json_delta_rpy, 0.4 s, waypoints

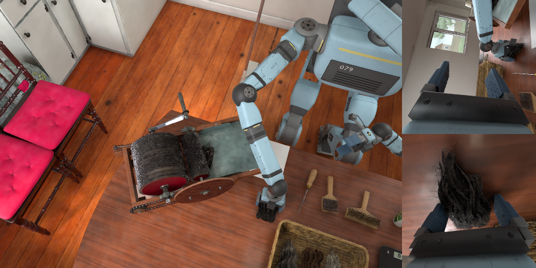R 736 -203 16, 15 1 -99, -7 100 0, 94. L 497 -8 291, 67 -74 0, 0 0 -100, 75. Camera 1180 -351 1420, -43 -17 -89, -34 94 -1

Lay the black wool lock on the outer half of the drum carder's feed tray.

{"right": {"position": {"x": -0.1, "y": 0.1, "z": -0.1}, "grip": 0.56}, "left": {"position": {"x": 0.2, "y": 0.1, "z": -0.1}}}
